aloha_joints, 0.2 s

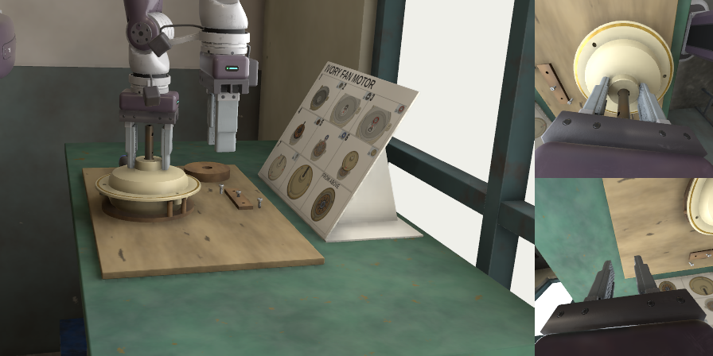R joints 9 33 17 105 0 25 -9, 434 -248 1013, 1 0 -100, 0 100 0, 35. L joints -32 39 34 93 -2 14 107, 367 2 917, 0 1 -100, -96 28 0, 48. Torso joints 837. Base. Camera 199 -1208 1238, 29 92 -27, 96 -29 6
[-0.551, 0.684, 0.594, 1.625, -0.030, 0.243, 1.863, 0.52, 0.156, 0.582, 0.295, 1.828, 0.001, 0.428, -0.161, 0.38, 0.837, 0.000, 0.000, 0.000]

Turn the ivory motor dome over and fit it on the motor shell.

[-0.548, 0.728, 0.603, 1.597, -0.014, 0.225, 1.852, 0.41, 0.156, 0.586, 0.292, 1.821, 0.001, 0.437, -0.160, 0.38, 0.835, 0.000, 0.000, 0.000]
